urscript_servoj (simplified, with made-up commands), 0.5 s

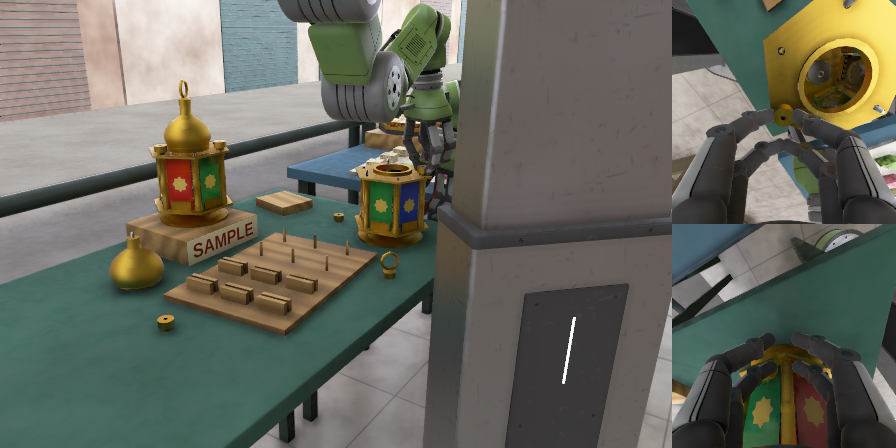R joints -15 -20 46 65 163 115 -44, 393 -18 42, -13 35 -93, -93 -36 0, 17, tips 19 -17 147, 18 17 147, -18 17 146, -18 -17 146. L joints -36 -45 72 83 136 132 7, 323 0 163, 4 -12 -99, 95 31 0, 15, tips 19 15 146, 18 -17 146, -18 -5 142, -18 5 142. Torso joints 807. Base. Camera -697 400 422, 92 -19 -34, -20 -98 0
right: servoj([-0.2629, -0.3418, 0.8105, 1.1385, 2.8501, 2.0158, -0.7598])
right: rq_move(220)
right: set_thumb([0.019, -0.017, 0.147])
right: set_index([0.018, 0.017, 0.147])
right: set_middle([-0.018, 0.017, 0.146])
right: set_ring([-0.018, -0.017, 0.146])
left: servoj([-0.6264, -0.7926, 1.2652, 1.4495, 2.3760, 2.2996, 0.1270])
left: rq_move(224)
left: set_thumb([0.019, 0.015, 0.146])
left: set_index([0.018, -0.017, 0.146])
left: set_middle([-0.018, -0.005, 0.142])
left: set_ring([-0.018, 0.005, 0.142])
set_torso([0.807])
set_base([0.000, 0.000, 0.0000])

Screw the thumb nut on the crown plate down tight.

right: servoj([-0.2681, -0.3418, 0.7988, 1.1366, 2.8534, 1.9938, -0.7486])
right: set_middle([-0.018, 0.021, 0.149])
left: servoj([-0.6060, -0.8577, 1.4223, 1.2960, 2.4062, 2.3349, -0.6893])
left: rq_move(254)
left: set_thumb([0.018, -0.020, 0.125])
left: set_index([0.018, 0.031, 0.112])
left: set_middle([-0.018, 0.030, 0.114])
left: set_ring([-0.018, -0.030, 0.115])
set_base([0.000, 0.000, 0.0002])
